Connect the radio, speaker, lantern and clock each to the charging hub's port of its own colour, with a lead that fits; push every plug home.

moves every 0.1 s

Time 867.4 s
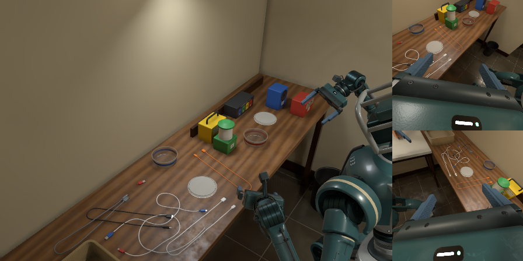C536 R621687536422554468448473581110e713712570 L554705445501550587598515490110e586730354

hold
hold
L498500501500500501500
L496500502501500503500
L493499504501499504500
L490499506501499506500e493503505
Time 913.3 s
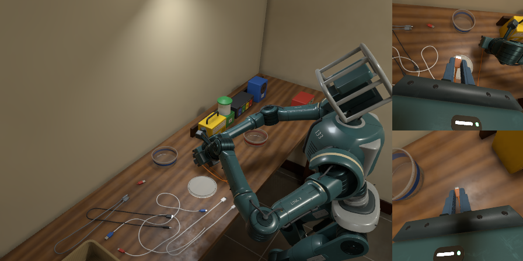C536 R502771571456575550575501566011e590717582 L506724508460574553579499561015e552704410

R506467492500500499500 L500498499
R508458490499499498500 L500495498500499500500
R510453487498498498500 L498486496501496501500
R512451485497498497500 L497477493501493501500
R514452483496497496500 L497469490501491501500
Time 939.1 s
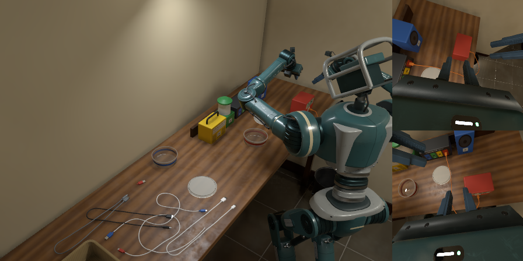C536 R658711653445575536556501583026e751701604 L633704655539575554581500441028e561695578

B474528520
B472530522
B471532523
B469534524
B467535525
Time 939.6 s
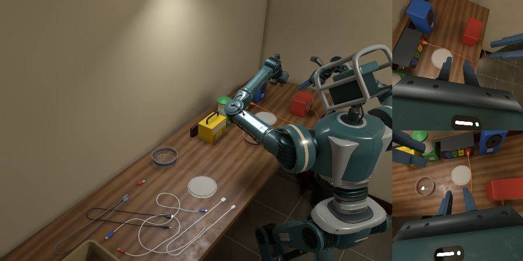C536 R634711633443576532549500587026e731701593 L609704633535575557585500448028e544695551

B466536526
B465537527
B465537527
B464538528
B464539528
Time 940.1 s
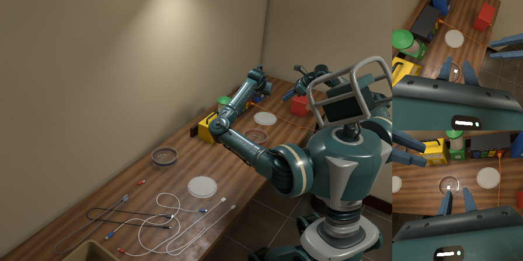C536 R608711606440576525539501592026e708701576 L582704603529575560590500457028e526695515

B464538528
B464538528
B465537527
B466537527
B467536526
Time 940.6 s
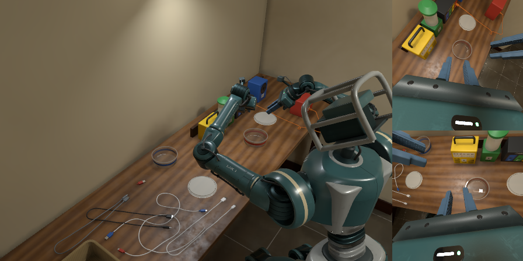C536 R583711576437576519529500596026e686701557 L558704571522575563594500467028e512695477

B468535525
B469533524
B471531522
B472529521
B475527520
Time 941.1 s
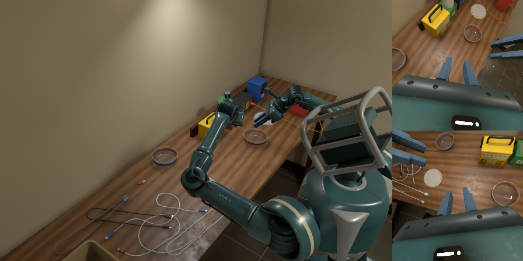C536 R565711549436576513521500598026e670701538 L541704541517574565597500475028e503695443

B477525518
B480522516
B482520514
B484517512
B487514511
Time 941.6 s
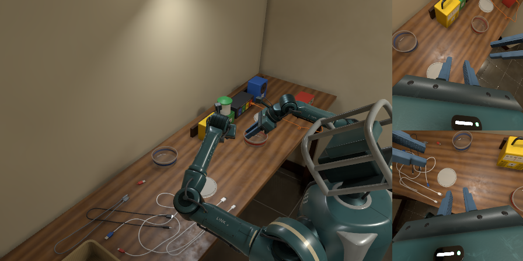C536 R555711530435576510515500599026e659701525 L531704520513575565598500481028e498695420

B490511509
B493509506
B495505503
hold
hold
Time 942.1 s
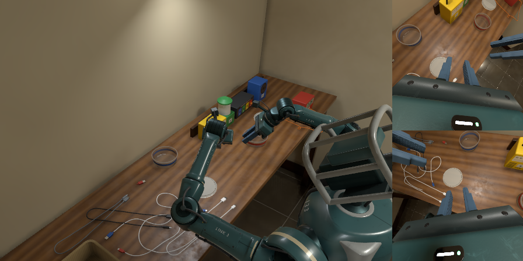C536 R551711523435575508513500599026e656701521 L528704513511574566599500483028e497695413

hold
hold
hold
hold
R509499502500503500518 L500504497499501500516
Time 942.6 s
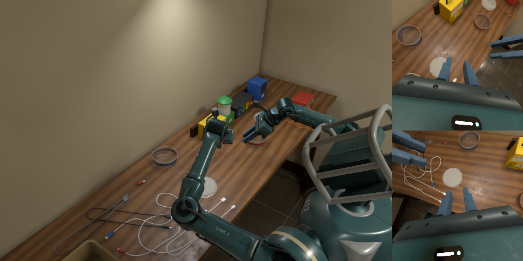C536 R552711523435575509514500599026e656701521 L528704513512575566598500483028e497695413

R520497505500508500500 L500508494499503500500
R533495509500512500500 L501513490498505500500
R543494511500515500500 L501517487498506500500
R548494512500517500500 L501520485498507501500
R550494511500518500500 L501521484497507501500
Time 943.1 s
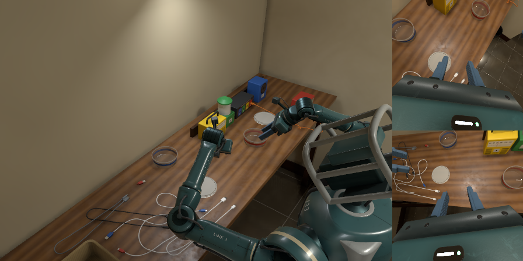C536 R573708529439575525539500592044e673699518 L528713507517577561596500473044e495699408

R551494512500519500500 L500520484497507501500
R551494512501519500500 L500520484497507501500
R552494512501519500500 L500520484497507501500
R552494512500518500500 L501522484497507501500
R551494512500518500500 L502527485498509501500
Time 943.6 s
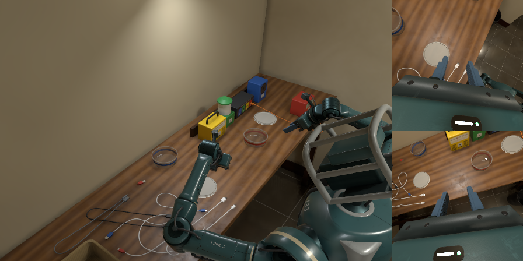C536 R601705536451574546568500573044e695695507 L528724498524581554592500460044e492705402

R548494511500517499500 L502534487498511500500
R536495508500513499500 L504544492500514499500
R522497505500508500500 L506551498502515499500
R509500502 L507551501502515499500
L507547503502514498500
